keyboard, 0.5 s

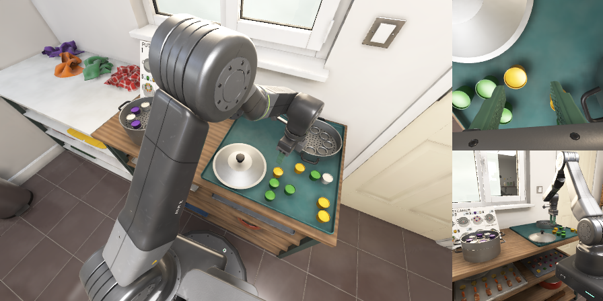R 220 555 383, -1 100 0, 68 0 73, 54. Base. Camera 1446, 0 81 59, 100 0 0

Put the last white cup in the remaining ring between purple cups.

> d115 f20 s32 e3
